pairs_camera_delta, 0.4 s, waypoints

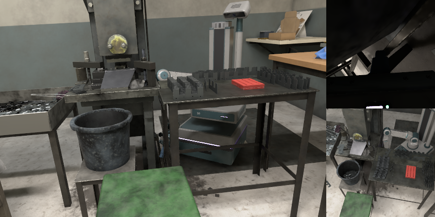R -10 317 1584, -37 88 -30, 55 46 70, 0. Base. Camera 983, -5 -95 -32

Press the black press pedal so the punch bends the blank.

position x=+1 y=+12 z=+4 rotation rx=-0.1 ry=-0.2 rz=+0.4 grip=+10 | base forward=+0 left=+0 turn_left=+0.0
